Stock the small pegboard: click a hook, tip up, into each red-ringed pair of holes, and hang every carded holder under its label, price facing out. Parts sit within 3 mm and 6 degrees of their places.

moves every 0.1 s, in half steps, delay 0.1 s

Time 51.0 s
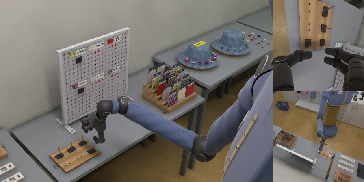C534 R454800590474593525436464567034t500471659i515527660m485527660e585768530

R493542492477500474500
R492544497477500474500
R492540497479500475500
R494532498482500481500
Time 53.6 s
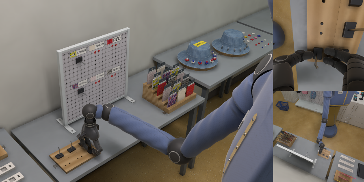C534 R454823588500600500431500573026t500475659i515523660m485523660e562760524

Rt500502500i500495500m500495500
Rt500503500i500495500m500495500
Rt500499500i500495500m500495500
Rt500500499i500500499m500499499
Rt500502498i500499499m500499499
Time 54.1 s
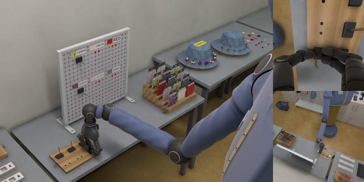C534 R454823588500600500431500573021t500475659i515518661m485518661e562760524

hold
Rt500504499i500498500m500498500
hold
Rm500498499
Ri500497499
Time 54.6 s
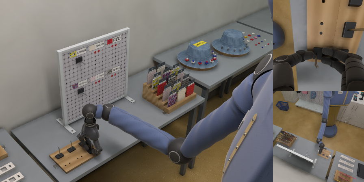C534 R454823588500600500431500573020t500476659i515519660m485519660e562760524

hold
hold
hold
R501488498
R501478498
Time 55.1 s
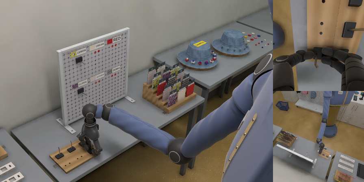C534 R454823588500600500431500573020t500476659i515519660m485519660e562760524

R500468497502500501500
R502462497505500504500
R502454497513500510500e520510501
R504450495519500518500e547520509
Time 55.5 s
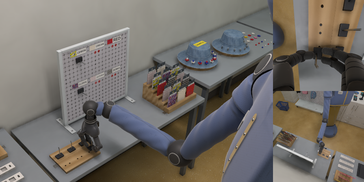C534 R454815588496600504431494573020t500476659i515519660m485519660e563761521

R504446495524498521500e569528522
R505442497526498525500e586526540
R508438503526500525500
R509438515526500525500
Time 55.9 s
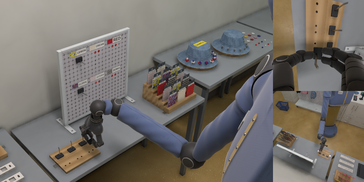C534 R454802589478595524435468569020t500476659i515519660m485519660e581767529

R514434534524498524500
R520430552521498525500e601484598
R522426563521498525500e602480591
R522426566523500526500e598470593
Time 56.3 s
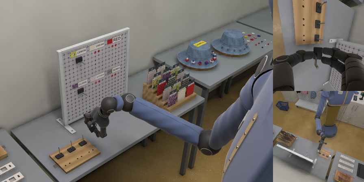C534 R457787599462584540442445560020t500476659i515519660m485519660e603764551

R524424570524500524500e595462593
R524426570524500524500e585458583
R523426571524500524500e580450586
R523426571527500524500e577432599
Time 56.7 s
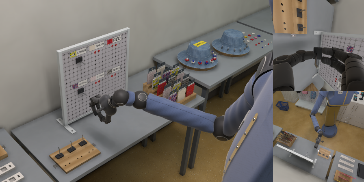C534 R461771615449568553453426549020t500476659i515519660m485519660e621755569

R523424571527500524500e572420603
R524426570524500524500e563420591
R524426570524500524500e554428573
R521426570525500523500
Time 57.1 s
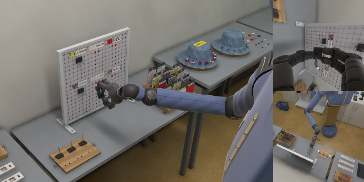C534 R466754632439547564468412534020t500476659i515519660m485519660e635738589

R519426569525500523500
R521426570524500524500
R523426571526500525500
R521428570525502523500e519472521
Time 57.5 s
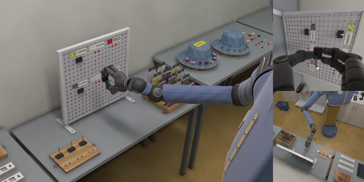C534 R470738648432523570484403517020t500476659i515519660m485519660e643729596

R513432571524502521500e506478518
R500440571521500519500e493486512
R483454570516500515500e477496507
R471468566510502510500e461500505
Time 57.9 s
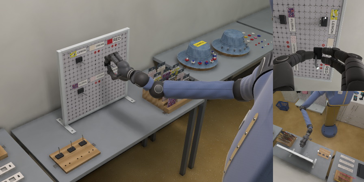C534 R470725664431503572498400502020t500476659i515519660m485519660e641725600

R465484554506502505500
R465492538
R474498523
R486496512
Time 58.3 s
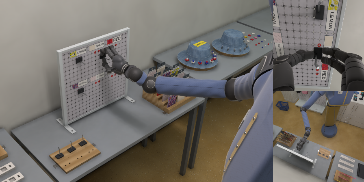C534 R462723674431499573500400499020t500476659i515519660m485519660e633726600

R495498503
hold
hold
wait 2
R493496505500498500500t500505497i500495497m500497499
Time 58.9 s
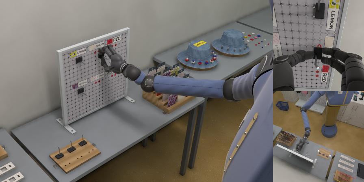C534 R461723675431500573500400500020t500476659i515519660m485519660e632726600

R487496513t500508496i500493496m500495498
R484498518498498499500t500509495i500492496m500494498
R482498516t500510495i500491496m500493498
R485496516
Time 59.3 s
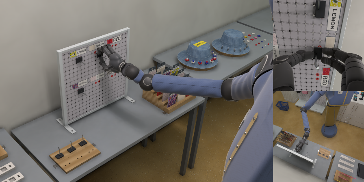C534 R459723678431500572500400500020t500476659i515519660m485519660e629726600

R486496514
R486496514
R483494515e475498503
R478496521i500492497m500492497e471496505
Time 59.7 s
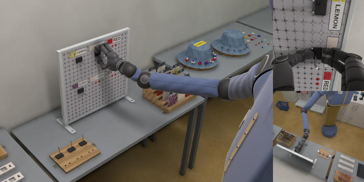C534 R456723681430501572500400501020t500476659i515518659m485518660e625726600

R477496523e472496503
R480498522
hold
R485498516
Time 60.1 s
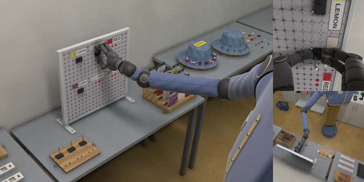C534 R455723682430501572499400501021t500475657i515518658m485518658e624726601

R490498510
R498498503
R504498495
R505496491
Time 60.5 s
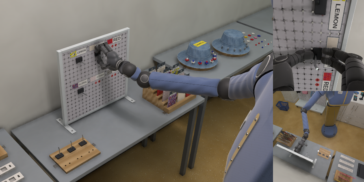C534 R455723682430501572499400501021t500476658i515519659m485519659e626726601

R506496489
hold
hold
R508494486t500507496i500493497m500493497
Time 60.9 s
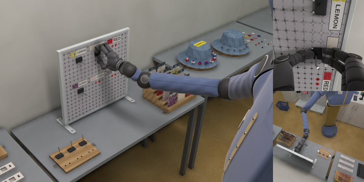C534 R456723681430501572500400501020t500477659i515519661m485519661e626726601

R515496481t500503499i500498499m500498499
R528496468t500499500i500501500m500501500
R541494458t500492501i500510501m500509501e538496500
R552494444t500491501i500511501m500511501e551494500
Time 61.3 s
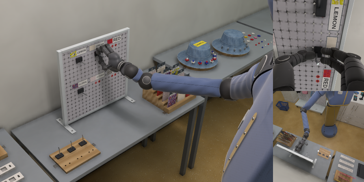C534 R460723677430501572499400501017t500478659i515517660m485518660e633725601

R560498430t500494500e561496497
R547508425497500498500e548502494
R525520423492502494500e524510489
R492536423487502487500
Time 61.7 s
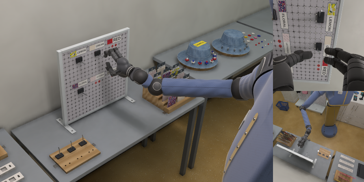C534 R471725662430504572498400503034t500471659i515527661m485527661e643725600

R464550420484500482500
R451556420479500481500
R448556423479500481500e446536475
R448556423481500479500e441534474
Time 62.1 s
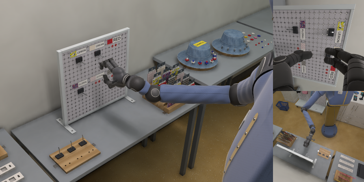C534 R463737645432522570485402516034t500470659i515527661m485527661e634733594

R450554425479500478500e436538468
R448554423478500480500e434542458
R448556423478500480500e430546450
R447556425481498479500
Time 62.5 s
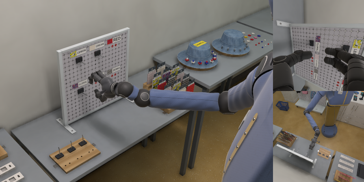C534 R451751629438543565471410531034t500470659i515527661m485527661e619741586

R447554425479498481500
R449556426478500480500
R449556426478500480500
R447556425479500478500
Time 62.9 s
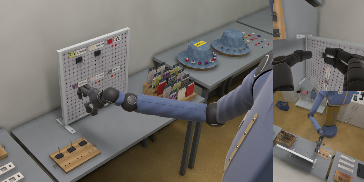C534 R440766613445562557457421545034t500470659i515527661m485527661e601752570

R446556427481500479500
R446556427479500481500
R447556425479500481500
R447556425479500481500
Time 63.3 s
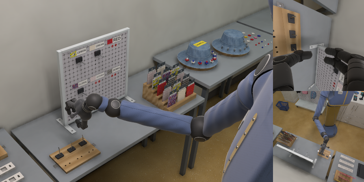C534 R428780597456577545446437556034t500470659i515527661m485527661e582757552

R447556428479500481500
R448558431479500478500
R454558438477500477500
R466556456476500476500
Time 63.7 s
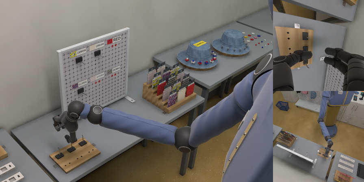C534 R416794581470590532438456565034t500470659i515527661m485527661e561756535

R480554477474500475500
R491552493474500475500
R497548500476500476500
R500540503478500480500
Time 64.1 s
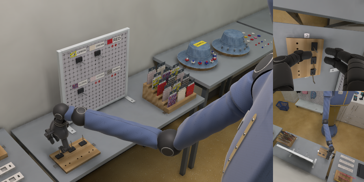C534 R413808576488599512431483571034t500470659i515527661m485527661e543747527

R500530500482500484500
R501520498489500489500
R501508498495502493500
R501500498
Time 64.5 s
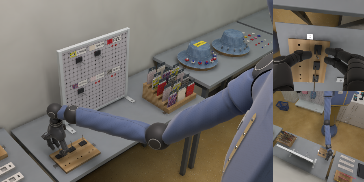C534 R413815576499600501430499572034t500470659i515527661m485527661e536741527

R501496498500500500500
R501496498
hold
hold
